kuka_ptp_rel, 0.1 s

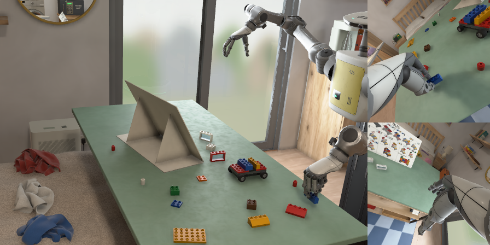R joints 67 110 -48 107 -80 68 -158, 496 -443 334, 0 0 -100, 100 0 0, 104, tips 9 -10 133, 25 112 135, 7 113 135, -11 113 131. L joints 42 101 -74 118 42 -31 70, 538 519 44, 0 0 -100, -100 -10 0, 1, tips 17 -38 134, 17 -63 135, 7 -48 69, -11 -45 61. Torso joints 640. Base. Camera 1294 1652 749, -23 -91 -34, -97 22 6

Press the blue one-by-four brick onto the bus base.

L: PTP_REL {A1 0.12, A2 0.04, A3 0.06, A4 0.03, A5 0.31, A6 -0.10, A7 -0.23}
L: GRIP(0.6)
L: SET_middle({middle_x 0.0, middle_y 0.0, middle_z -1.0})
L: SET_ring({ring_x 0.0, ring_y -1.5, ring_z -0.2})
